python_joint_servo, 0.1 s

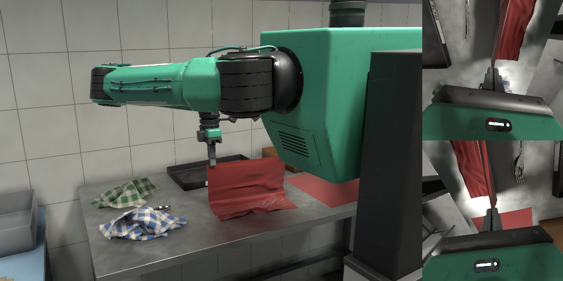R joints 84 45 -101 118 86 -79 -5, 459 -174 162, -12 2 -99, 97 -21 -12, 2. L joints 87 28 -103 103 90 -79 -28, 517 81 162, -11 2 -99, -97 21 11, 2. Torso joints 783. Base. Camera -508 642 567, 85 -46 -27, -48 -87 -3
right.servo_j([1.464, 0.789, -1.767, 2.057, 1.493, -1.385, -0.089])
right.gripper.move(0.002)
left.servo_j([1.519, 0.491, -1.806, 1.801, 1.563, -1.372, -0.481])
left.gripper.move(0.002)
torso.move(0.783)
base.move(0.000, 0.000, 0.000)

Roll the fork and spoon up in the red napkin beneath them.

right.servo_j([1.427, 0.767, -1.772, 1.953, 1.505, -1.365, -0.172])
right.gripper.move(0.003)
left.servo_j([1.481, 0.445, -1.813, 1.683, 1.569, -1.372, -0.551])
left.gripper.move(0.004)
